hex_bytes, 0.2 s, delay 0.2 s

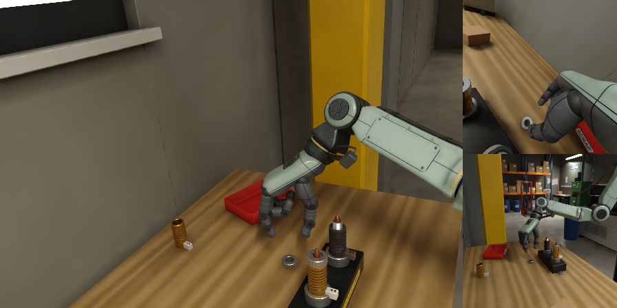R 63 461 653, -2 99 -11, -99 0 16, 30, tips 19 22 149, 20 89 150, 8 52 89, -13 49 79. Base. Camera 553, -5 39 92, 99 11 0

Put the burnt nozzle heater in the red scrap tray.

81E7E57697AE86C9C8BCC800800800800800800800800800800800800800800800
